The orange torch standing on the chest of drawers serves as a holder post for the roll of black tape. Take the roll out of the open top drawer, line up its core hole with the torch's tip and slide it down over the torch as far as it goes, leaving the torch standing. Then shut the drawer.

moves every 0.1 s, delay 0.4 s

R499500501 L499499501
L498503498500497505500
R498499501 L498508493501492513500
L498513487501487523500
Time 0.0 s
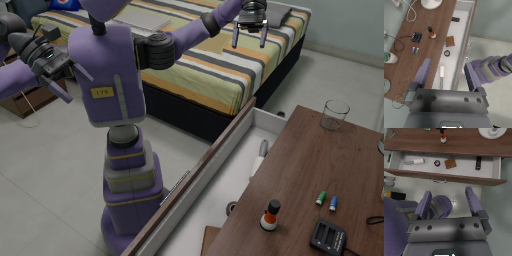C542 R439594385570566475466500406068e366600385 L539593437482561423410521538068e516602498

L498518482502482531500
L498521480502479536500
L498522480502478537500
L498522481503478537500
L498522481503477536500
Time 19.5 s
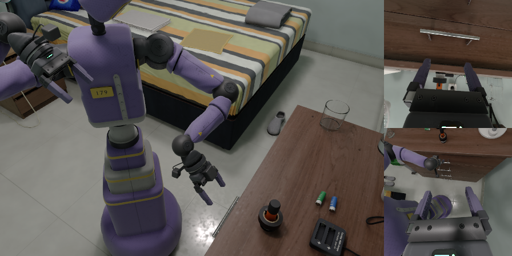C542 R438594385570567475466500406068e366599385 L520683377554576465554500584068e527630437

hold
hold
hold
hold
hold
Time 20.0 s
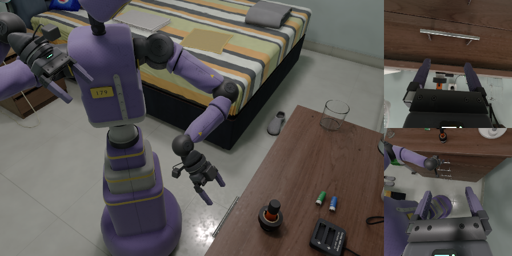C542 R438594385570567475466500406068e366599385 L520683377554576465554500584068e527630437

done
